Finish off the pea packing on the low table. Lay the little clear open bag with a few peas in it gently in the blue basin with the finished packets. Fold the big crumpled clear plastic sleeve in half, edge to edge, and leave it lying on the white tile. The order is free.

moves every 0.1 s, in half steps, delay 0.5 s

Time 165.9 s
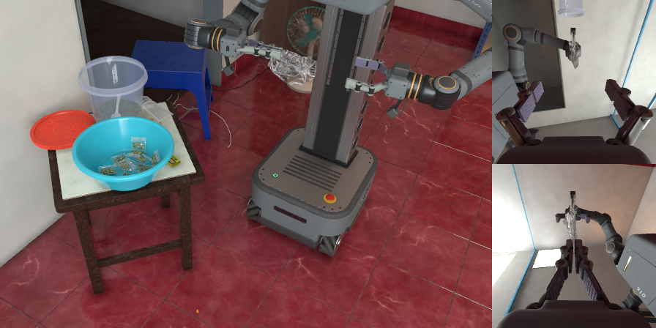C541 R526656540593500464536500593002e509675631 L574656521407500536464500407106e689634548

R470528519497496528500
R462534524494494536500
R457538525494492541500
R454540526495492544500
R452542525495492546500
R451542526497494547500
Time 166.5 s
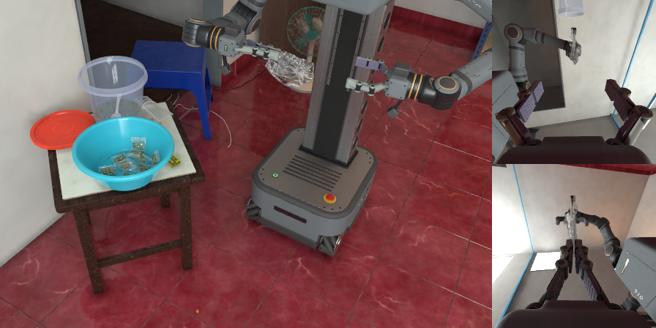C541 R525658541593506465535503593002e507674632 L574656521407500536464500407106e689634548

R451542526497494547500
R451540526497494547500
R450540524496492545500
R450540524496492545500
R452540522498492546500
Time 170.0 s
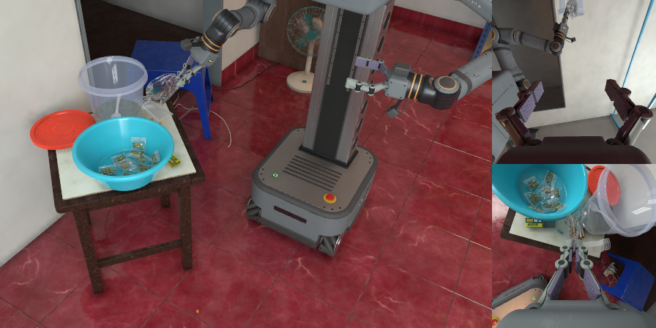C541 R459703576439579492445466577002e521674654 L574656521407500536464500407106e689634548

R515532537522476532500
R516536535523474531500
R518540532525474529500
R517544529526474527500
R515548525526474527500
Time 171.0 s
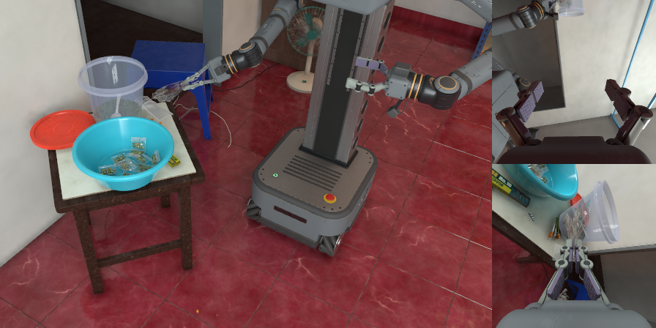C541 R463719593410541483455419537002e551666668 L574656521407500536464499407106e689634548

R489544491522470525500
R484540483520468524500
R484538481519470523500
R482532480516472519500
R484524481514478516500
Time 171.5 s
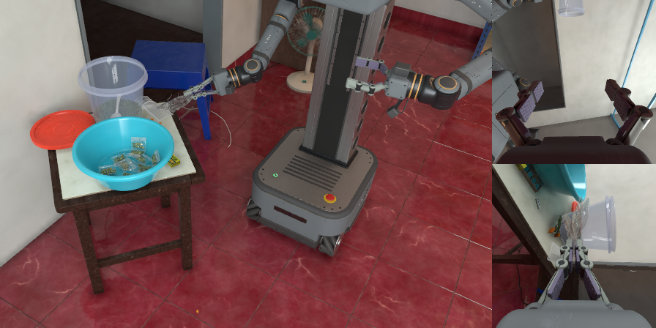C541 R464730595408527470469406512002e548667668 L574656521407500536464500407106e689634548

R489514487508486510500
R494504494504494505500
hold
hold
hold
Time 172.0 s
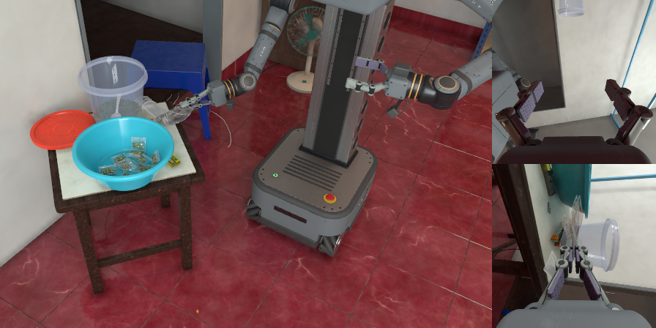C541 R460738591412517455483402495002e542670665 L574656521407500536464500407106e689634548

hold
hold
hold
R499498502
hold
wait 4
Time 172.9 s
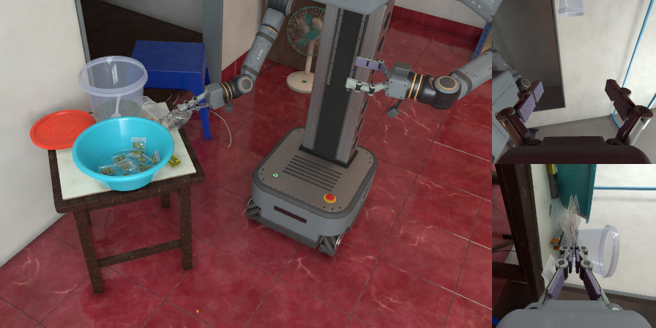C541 R459739590414516452487401492002e539671663 L574656521407500536464500407106e689634548

hold
hold
hold
hold
hold
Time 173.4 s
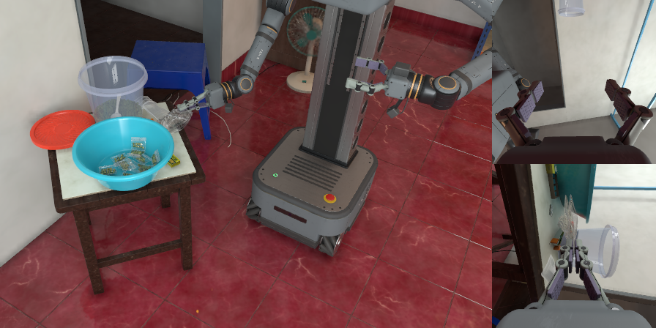C541 R459739590414516452487401492002e539671663 L574656521407500536464500407106e689634548

hold
R489502498
R480504495
R469508490
R466514491499500502500
R470520491
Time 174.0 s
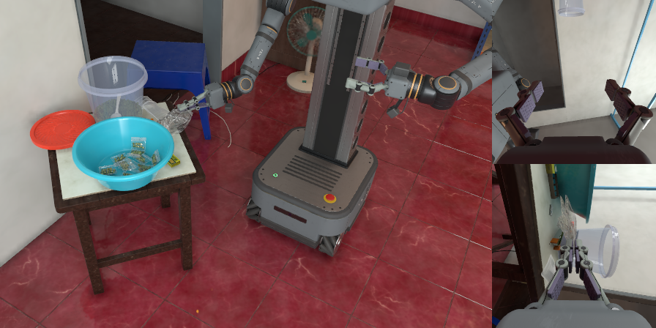C541 R459739590414516452487401492002e539671663 L574656521407500536464500407106e689634548

R478528494499500502500
R489536495499500502500
R496540500
R499538502498500503500
R499532502
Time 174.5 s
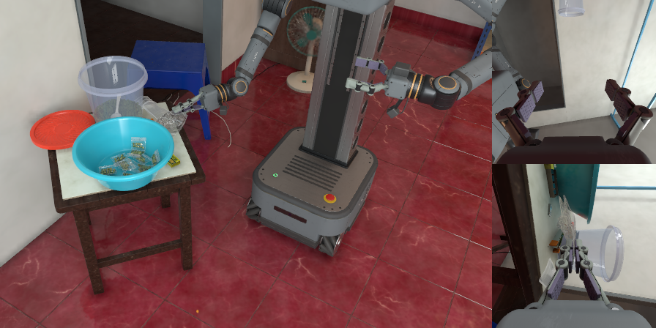C541 R453741588414514451488401493002e534673659 L574656521407500536464500407106e689634548

R500526500
R502518501
R502510501
hold
hold
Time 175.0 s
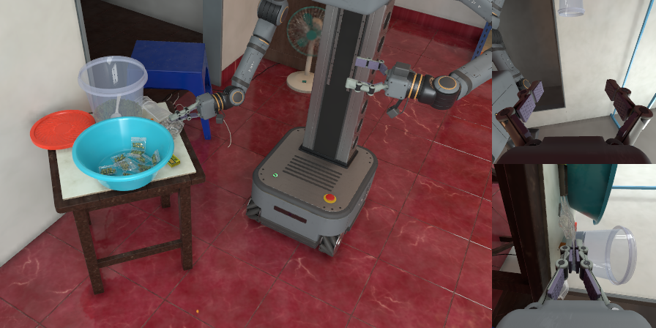C541 R452749587414512451490401494002e531676651 L574656521407500536464500407106e689634548

hold
R499492502501500498513
R499486502501500498526
R497482501503500495500
R496482500505500491535
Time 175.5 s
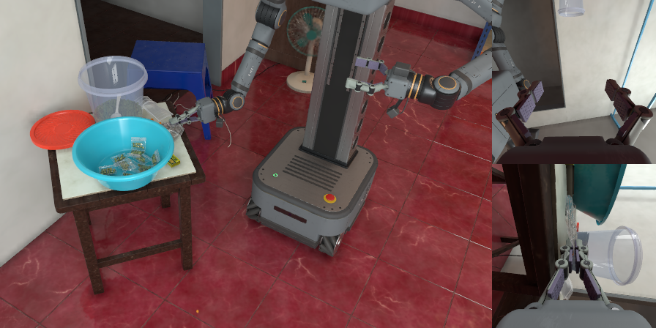C541 R452752587414512451490401494002e530676648 L574656521407500536464500407106e689634548

R493486500508502486500
R494488499509500482516
R495490497511500478500
R497494498512500477500
R497496498512500477500
R498498499512500477500
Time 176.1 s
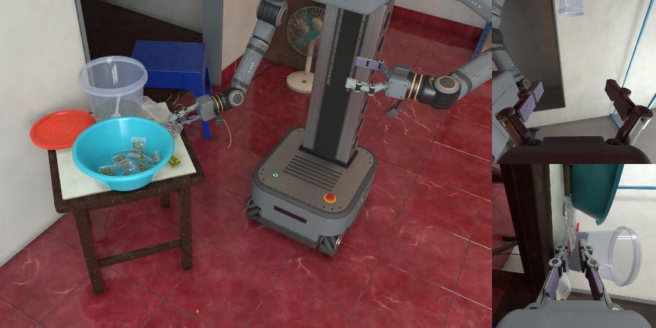C541 R451749587414516452487401492024e531675652 L574656521407500536464500407106e689634548

R500500500511500478500
R500500500511500478500
R499500502511500481500
R500498500512500479500
R500498500511500481500
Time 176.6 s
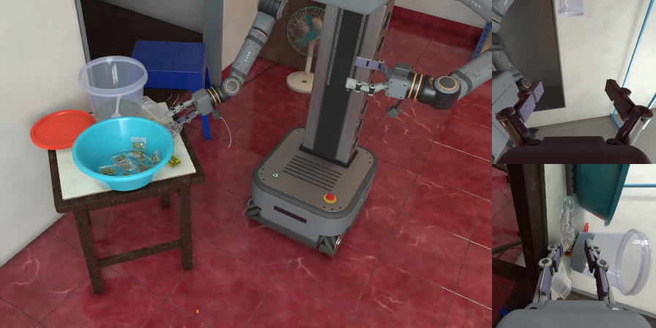C541 R450748586418535455470406483040e531672661 L574656521407500536464500407106e689634548

R502498501511500478500
R502500504510500480500
R507500504510500480500
R510502506509500482500
R515500507508498484500
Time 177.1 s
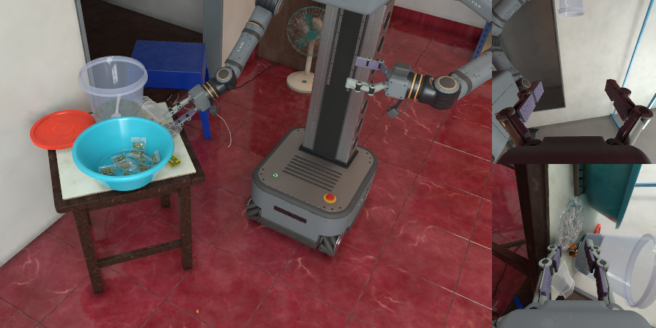C541 R450748586424551459456414475040e528670664 L574656521407500536464500407106e689634548

R517502510
R521502512
R524502515
R527502514
R530500516
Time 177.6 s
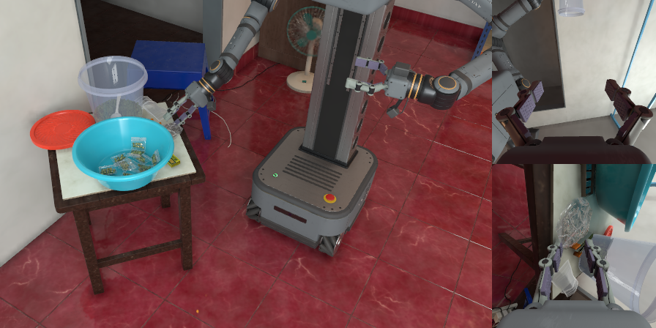C541 R451748587433564463444423469040e525668667 L574656521407500536464500407106e689634548

R531498519
R538488523
R542478523
R542470523
R535470519
